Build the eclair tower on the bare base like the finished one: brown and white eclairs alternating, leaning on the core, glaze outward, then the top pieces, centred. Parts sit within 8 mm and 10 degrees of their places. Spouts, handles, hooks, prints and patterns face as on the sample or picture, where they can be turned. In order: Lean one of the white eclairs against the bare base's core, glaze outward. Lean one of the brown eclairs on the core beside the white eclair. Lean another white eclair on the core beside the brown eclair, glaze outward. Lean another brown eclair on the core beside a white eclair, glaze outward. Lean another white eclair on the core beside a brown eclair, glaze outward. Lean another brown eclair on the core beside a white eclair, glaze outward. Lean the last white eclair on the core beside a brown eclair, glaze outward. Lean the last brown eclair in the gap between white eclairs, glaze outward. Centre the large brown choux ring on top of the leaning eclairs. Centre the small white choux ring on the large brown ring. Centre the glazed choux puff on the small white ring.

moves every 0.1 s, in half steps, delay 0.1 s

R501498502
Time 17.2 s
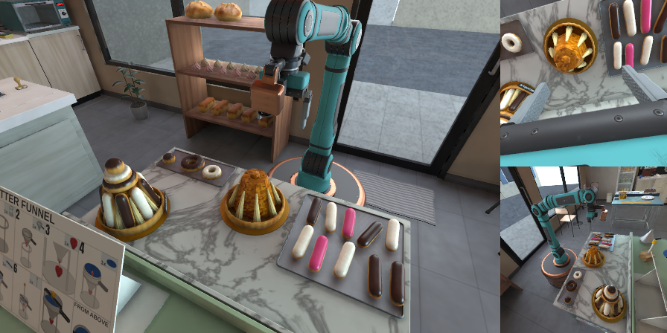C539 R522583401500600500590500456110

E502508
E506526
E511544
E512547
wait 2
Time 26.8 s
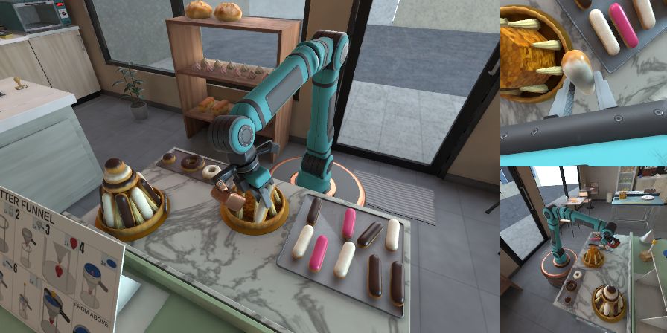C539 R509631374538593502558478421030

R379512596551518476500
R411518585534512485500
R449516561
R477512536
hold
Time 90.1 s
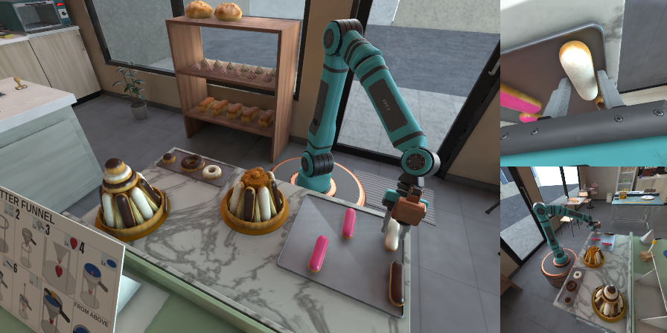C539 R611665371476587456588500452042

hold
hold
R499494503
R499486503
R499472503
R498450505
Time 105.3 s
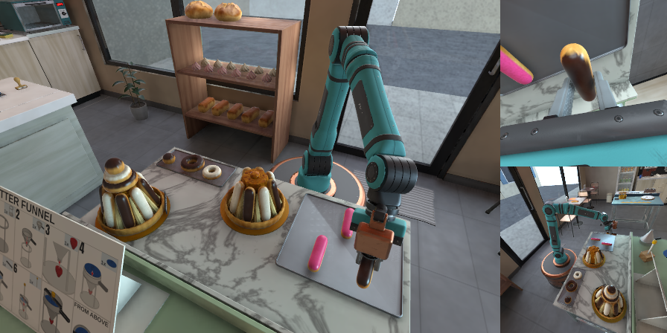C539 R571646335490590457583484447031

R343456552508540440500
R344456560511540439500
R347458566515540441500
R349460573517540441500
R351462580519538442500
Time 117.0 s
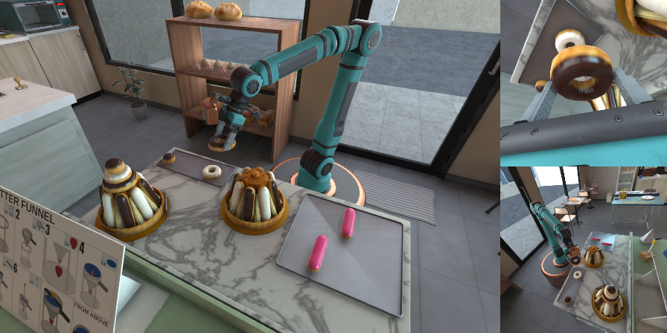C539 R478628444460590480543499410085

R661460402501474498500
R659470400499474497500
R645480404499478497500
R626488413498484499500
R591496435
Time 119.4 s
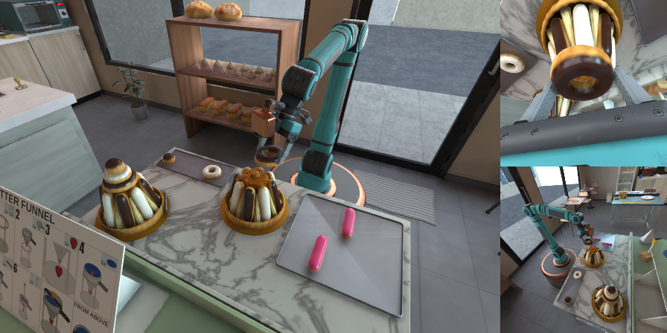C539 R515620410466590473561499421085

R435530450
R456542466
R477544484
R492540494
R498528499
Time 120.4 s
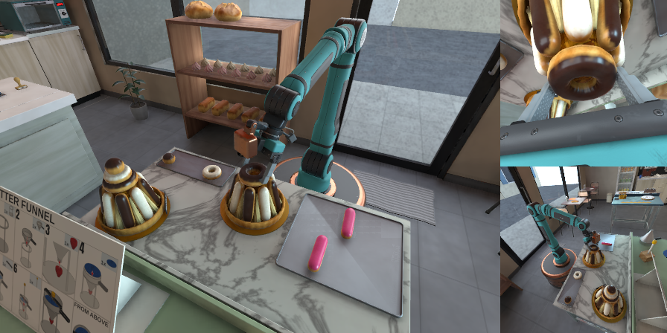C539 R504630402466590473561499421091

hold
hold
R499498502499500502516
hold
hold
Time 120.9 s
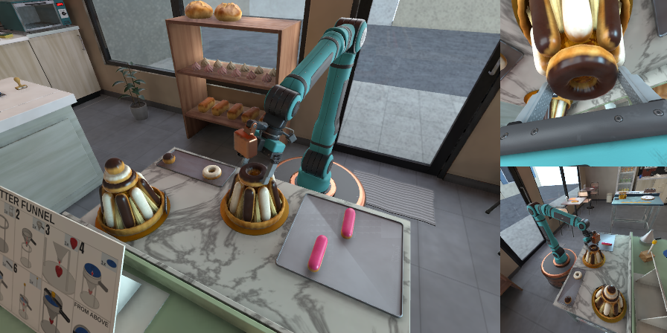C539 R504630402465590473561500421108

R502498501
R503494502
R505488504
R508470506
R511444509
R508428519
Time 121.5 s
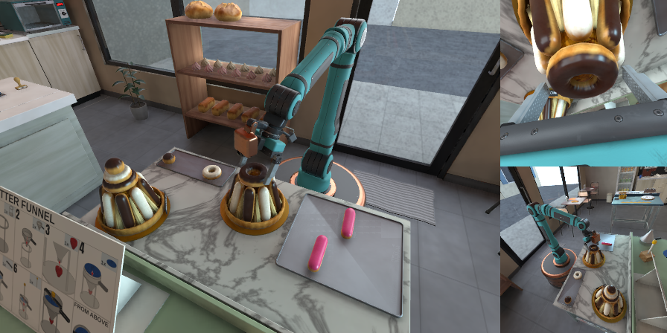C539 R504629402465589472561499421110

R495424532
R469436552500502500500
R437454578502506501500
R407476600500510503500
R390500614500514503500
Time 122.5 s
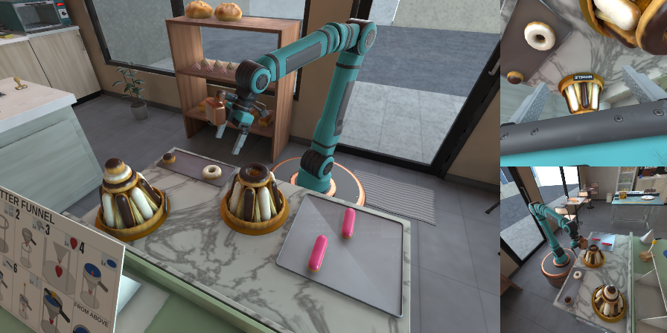C539 R479622431462589476552499414110

R416632579504520498500
R436640561504518497500
R455636545504514497500
R475612526
R487582514
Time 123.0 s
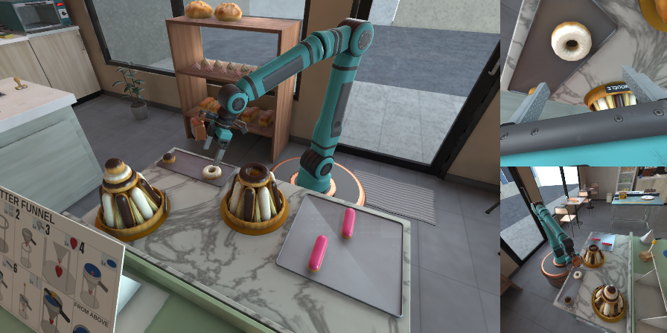C539 R463646445461590482541499409110

R498550506
R501524503
hold
hold
hold
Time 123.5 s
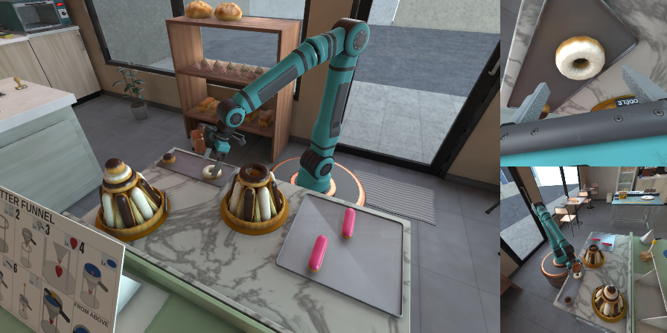C539 R461658447461590483539500408110

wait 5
R504500502500500500478
R504504502
R506508502
R504512502
R504512502
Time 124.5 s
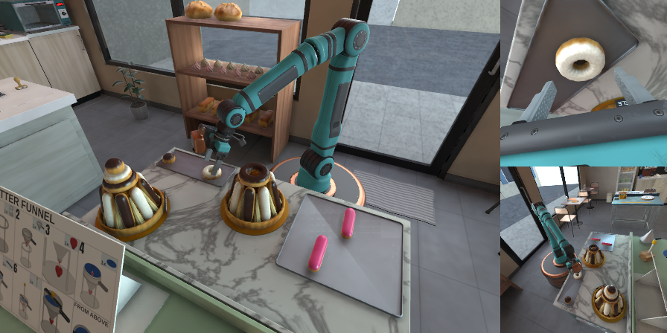C539 R461659447461590483539500408088

R502514501
R504514502500502500500
R504514502
R504514502
R502512501
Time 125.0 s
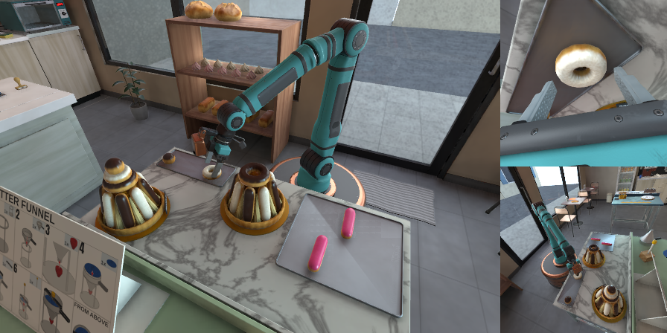C539 R461662447461590484539500408088

R502512501
R500512500
R502512501
hold
hold
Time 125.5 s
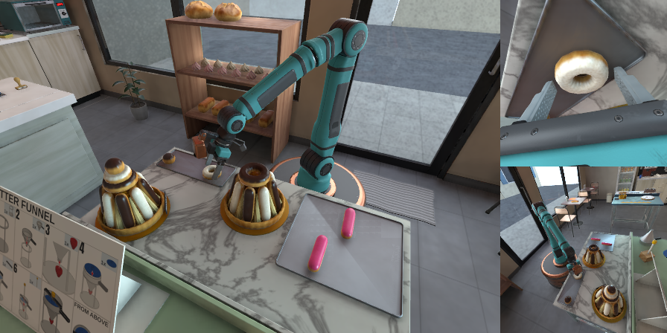C539 R461665447461590484539500408088

hold
hold
R502498501500500500476
hold
hold
hold
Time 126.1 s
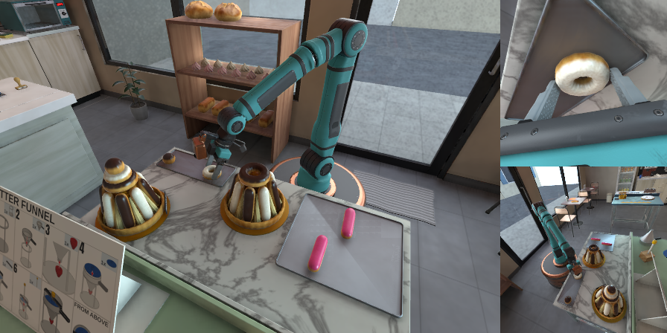C539 R462665447461590484539500408074

hold
hold
hold
R502488501
R502476501
R504450502
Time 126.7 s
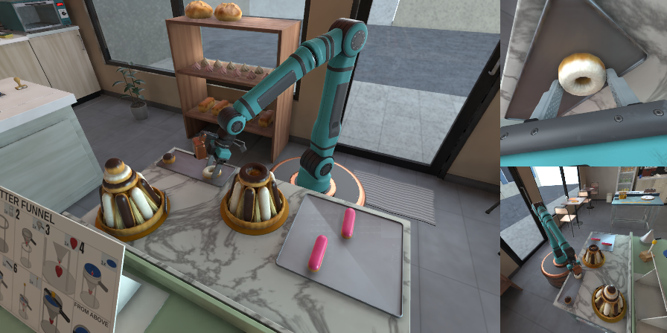C539 R462665447461591484539500408066

R511424500497498501500
R534394492497496501500
R562374482497492503500
R590366469497488503500
R610368459496484505500
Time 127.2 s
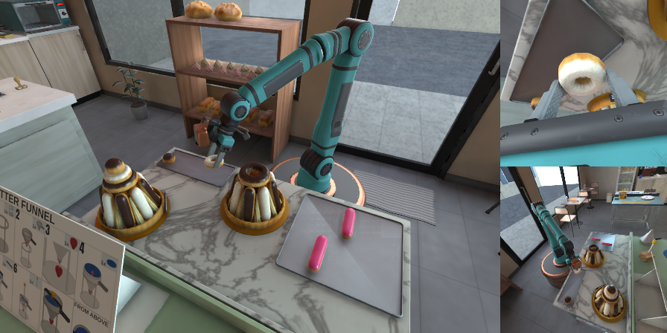C539 R467648445460590482541499409066

R624378451497480503500
R632388444496480503500
R637400436498480499500
R641410427501480498500
R642422421502480497500
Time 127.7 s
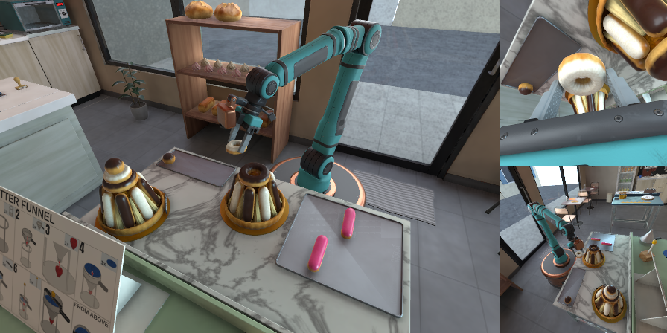C539 R491626435461589475552499414066

R642436416502480497500
R628450419502484497500
R610466426502488497500
R580480442
R553490460
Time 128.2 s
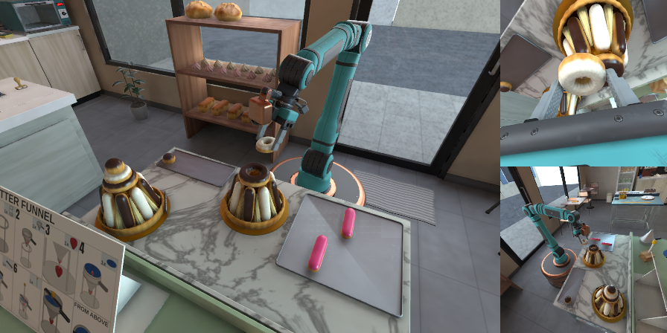C539 R516615420465590474561500421066

R529496479
hold
hold
R503498500
hold
hold
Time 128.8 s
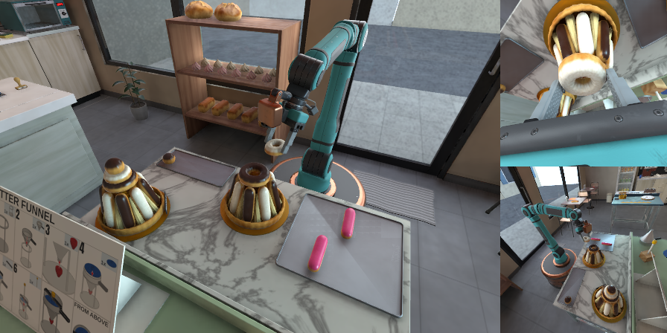C539 R521614416466590473562500421066

R494496495
R483496486
R461496469
R442496454
R426504442
R421516438
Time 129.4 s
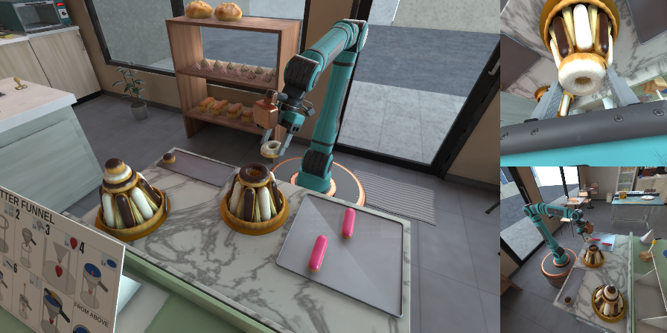C539 R517614412466590473562500421066

R435530449
R455542467
R477544484
R491540493
R498530499
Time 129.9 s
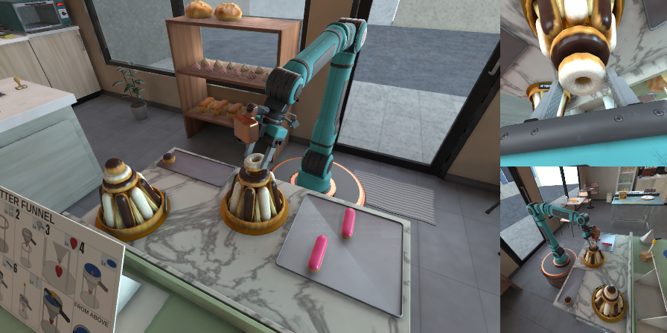C539 R505620402466590473562500421066

R500520500
hold
hold
hold
hold
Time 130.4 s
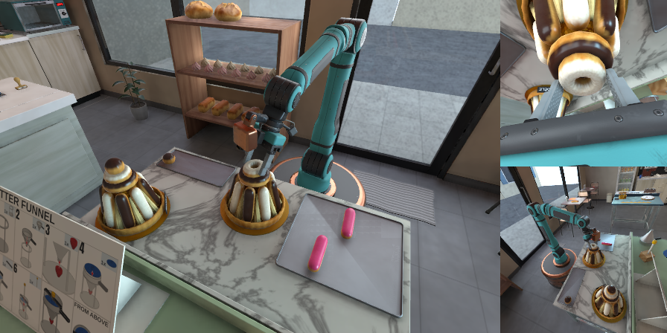C539 R504624402466590473562500421066

R502498501500500500526
hold
hold
hold
R503492502
R505484504
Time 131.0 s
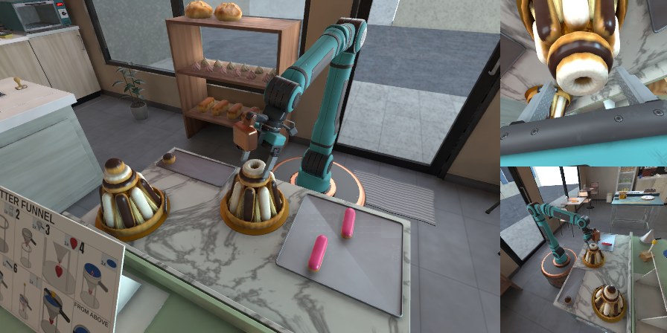C539 R504624402466590473562500421092

R507466508
R510442510
R497430520
R470432535
R431452555500504500500
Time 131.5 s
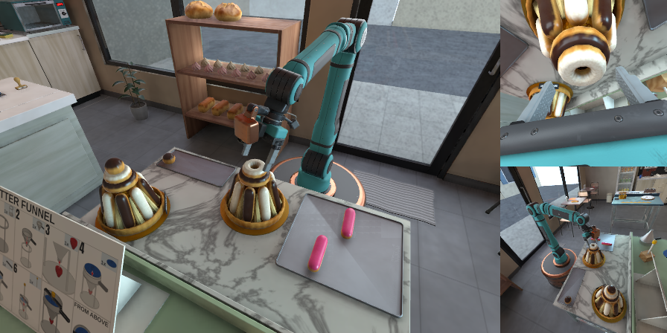C539 R505617403466590473562500421092

R390474576501508498500
R362494593501516498500
R345508601503520500500
R343522606502524501500
R344532606502526501500
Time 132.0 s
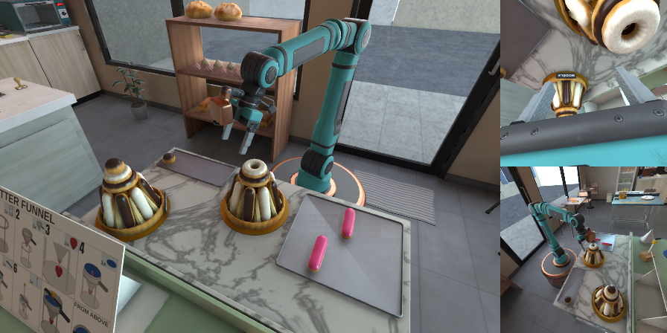C539 R485612417466591475557499418092

R345542607502528501500
R348550607501528503500
R349558604501528503500
R353564606501526503500
R358572605501526503500
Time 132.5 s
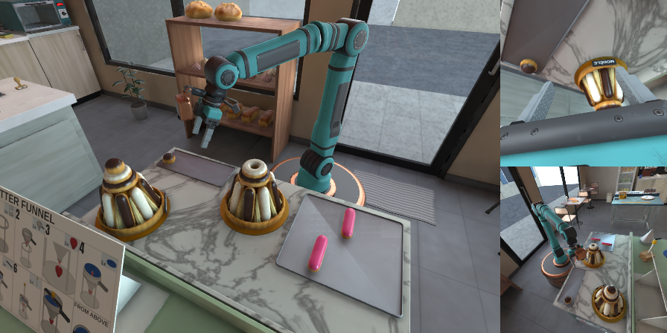C539 R455620437462591482541499409092

R360580605500526504500
R365588603500526504500
R370596600500526506500
R383602593501522504500
R401606580501518504500
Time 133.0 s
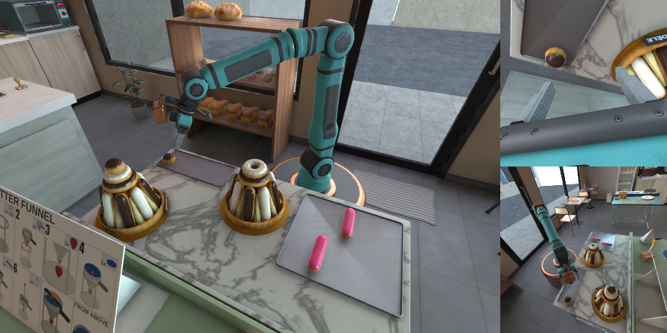C539 R427636457458590489525499403092

R429596560
R458576538
R480548519
R495524507
R500508502
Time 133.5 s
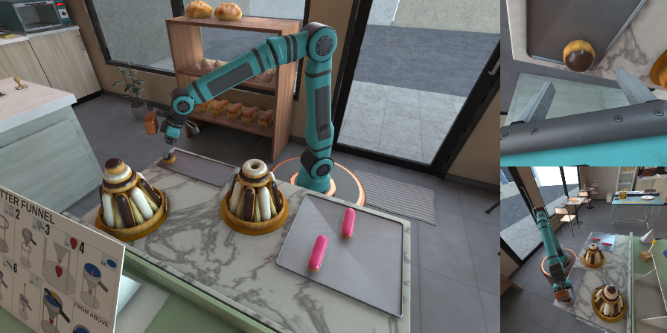C539 R412654469456590492517500402092

hold
hold
hold
R502498500500502500470
R504502501
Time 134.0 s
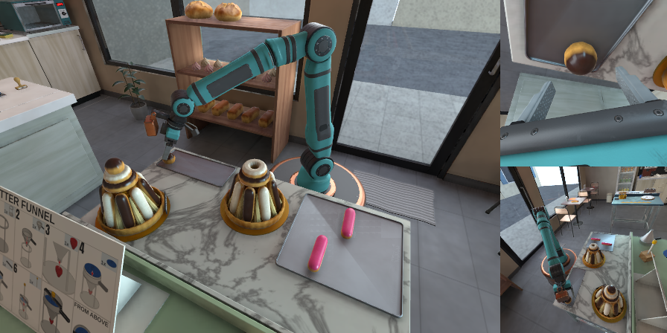C539 R412655469456589492517500402092

R504506501
R504510501
R504512501
R504512501
R504512501
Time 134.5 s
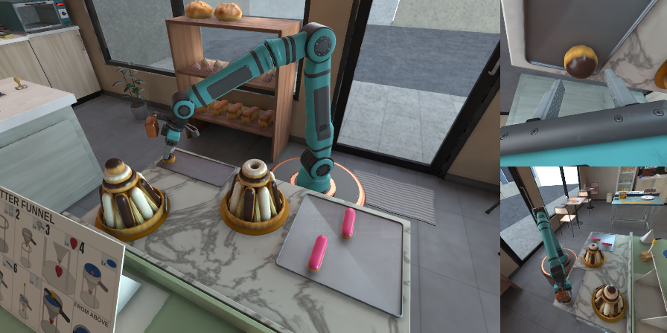C539 R412657469456589493516500401062

R502510500
R502512500
R502512500
R502512500
R504512501
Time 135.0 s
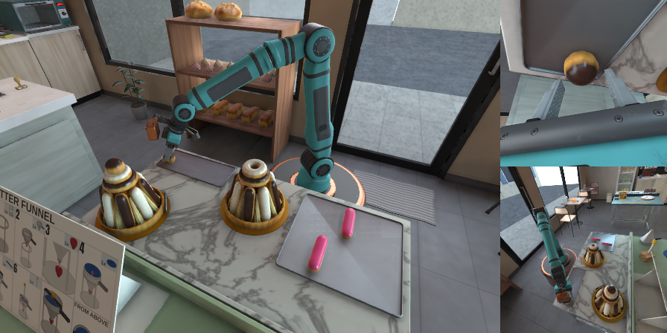C539 R412660469456589493516500401062

R504512501
R504512501
R502512502
R502512502
R502510502
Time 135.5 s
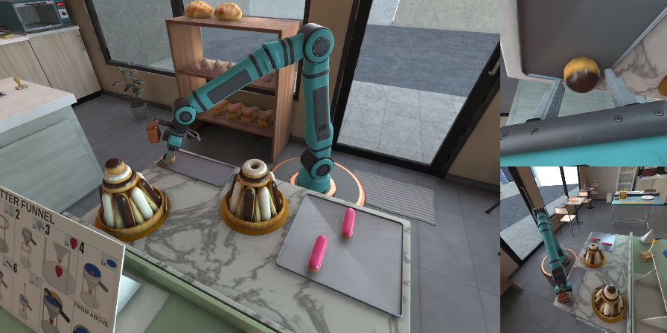C539 R413663469456589493516500401062

R502506500
hold
hold
hold
R502496500500500502485
hold
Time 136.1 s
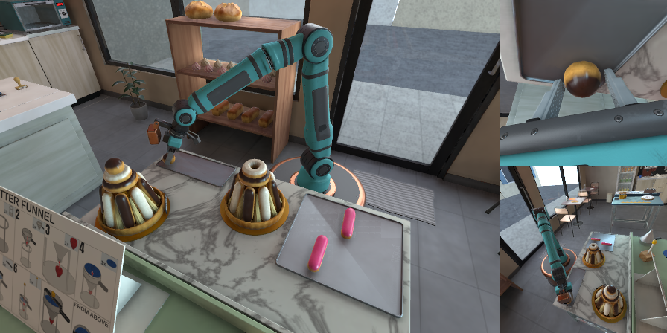C539 R413665469456589493516500401062

hold
R502496500500500500500
hold
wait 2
R504490503
R504478503
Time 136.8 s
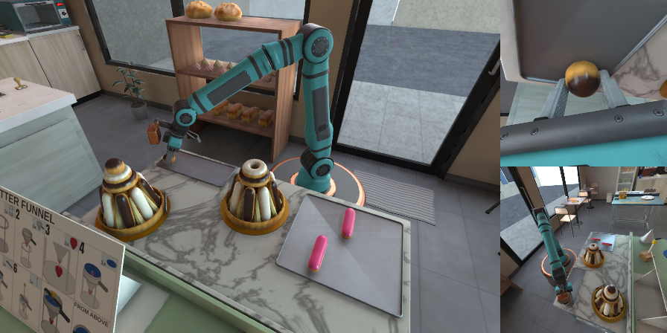C539 R412665468456589493516500401048

R506454501
R513432496
R542412479500498500500
R577402462500496498500
R613398444500490498500
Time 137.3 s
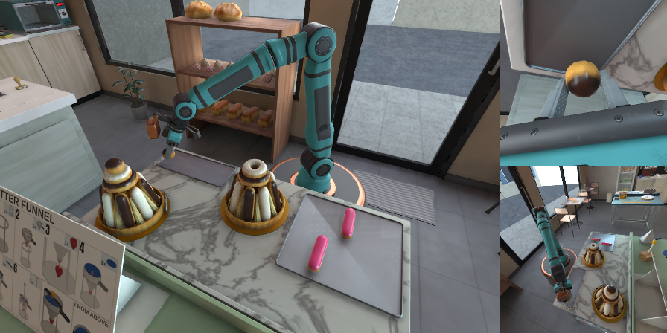C539 R414656468456589493516500401048

R635404434500484498500
R648412428500480498500
R653420424501476496500
R659426421501474496500
R660430421501474496500
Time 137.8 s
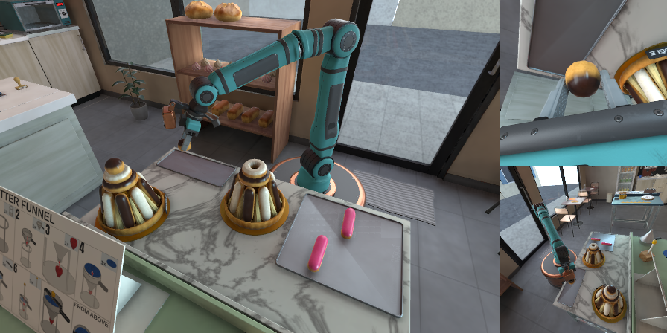C539 R439638455457590489526501403048

R663434421501474498500
R663436422499474497500
R662438421498474499500
R665438421498474499500
R665440421498474499500
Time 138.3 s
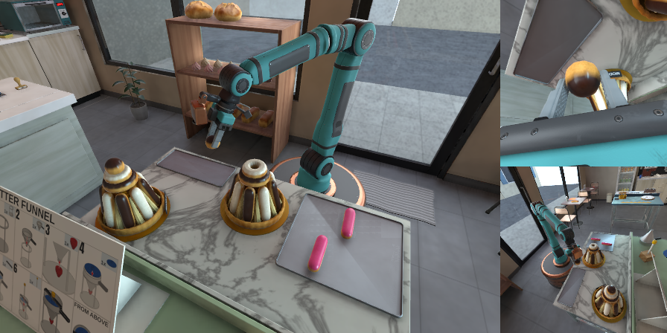C539 R470625440461590483543501410048

R666442421497474501500
R665444422496474500500
R660446424496476500500
R647450431496482499500
R629456441497488500500
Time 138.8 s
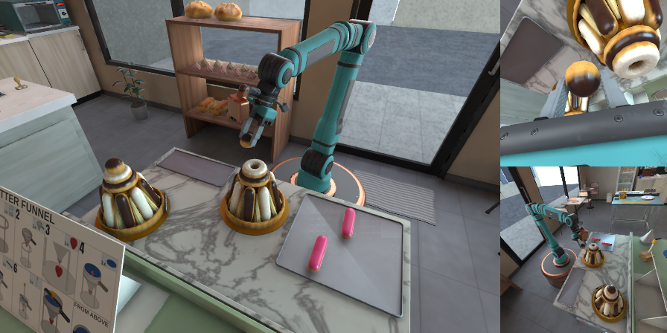C539 R502614424463590475557501418048

R596468457
R567478471498496499500
hold
R516496492
hold
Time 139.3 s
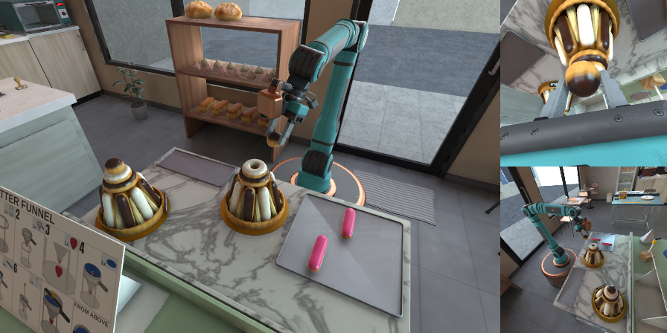C539 R520608416464589473562500421048

R503498500
hold
hold
R494496495
R483496486
R461494469
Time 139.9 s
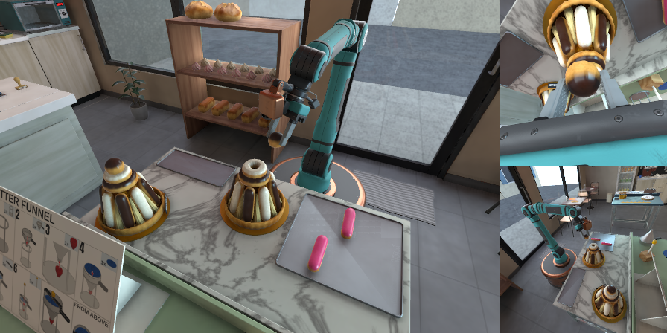C539 R521608415465589472562500421048

R442496454
R428504443
R422516441
R436532452
R455542467
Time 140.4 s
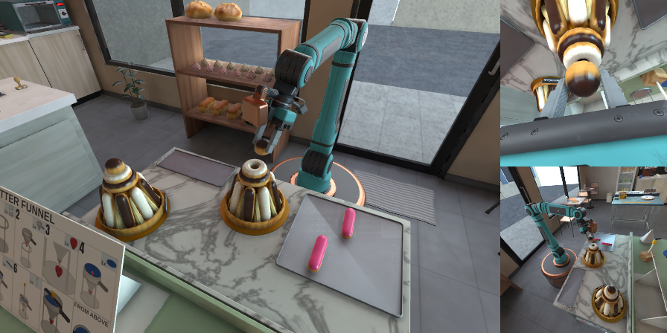C539 R509609405465590472562500421048

R477544484
R492540494
R498530499
R502520501
hold
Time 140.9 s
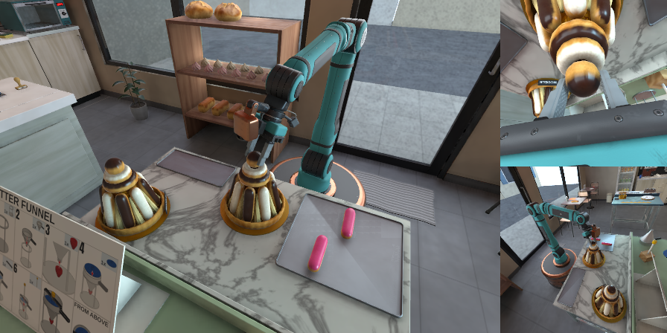C539 R504617402465589472562500421048

hold
hold
hold
R502498501500500500518
hold
hold
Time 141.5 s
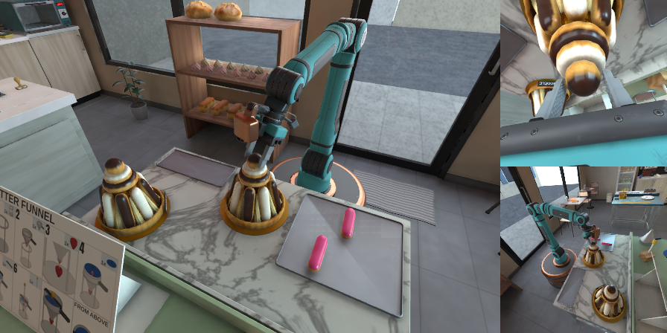C539 R504618402465589472562500421065

hold
R502494501
R503486502
R506468505
R510444510
R521428522500498500500
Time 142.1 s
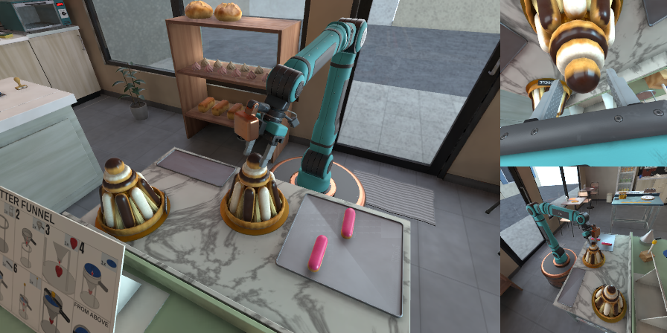C539 R505616402465589472562500421066

R532422538501492498500
R551430561501482498500
R571440590503470497500
R583456606503464497500
R581470607503464497500
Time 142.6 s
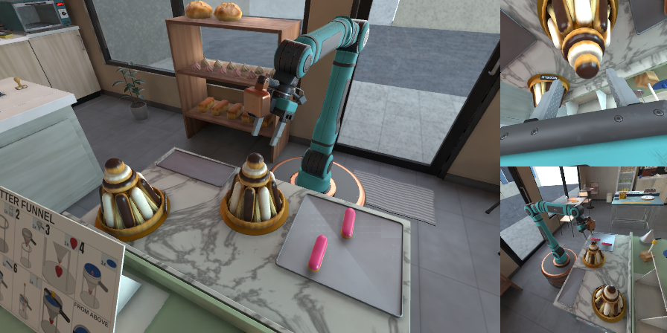C539 R513602412469590470569500428066

R566482590501470499500
R546490564
R530494540502490499500
hold
hold
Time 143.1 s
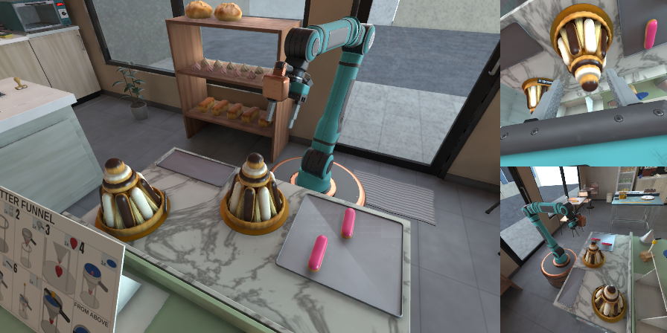C539 R524599427475590466580500440066

hold
hold
hold
R501498504
hold
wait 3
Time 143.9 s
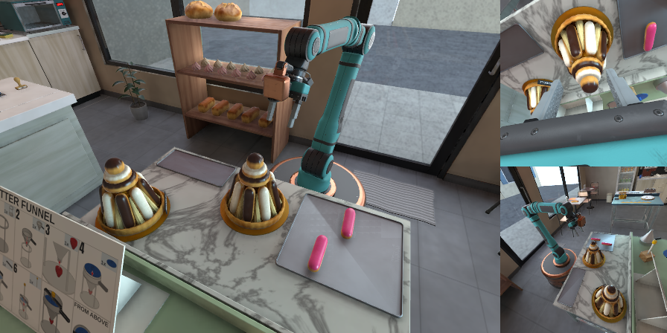C539 R524599427475591466580500440066

hold
hold
hold
hold
hold
